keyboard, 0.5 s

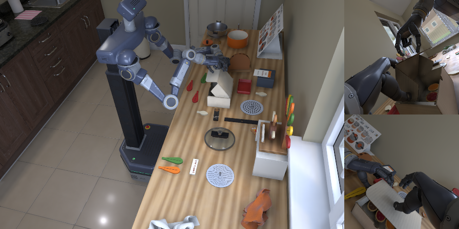R 205 1060 1497, 36 93 10, 93 -37 8, 48, tips 15 15 124, 23 78 125, 7 79 126, -10 40 66, -21 39 60. L 253 1132 1562, 11 59 -80, -17 81 56, 76, tips 15 -1 124, 24 -91 125, 7 -92 125, -10 -40 66, -21 -39 60. Base. Camera 1279, -5 69 72, 100 8 0

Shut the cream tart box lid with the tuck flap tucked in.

R> d1 f19 w3 k1 e4 j2 L> d40 f7 w3 i11 e2 j3 thumb 0 1 0 index 0 -4 -1
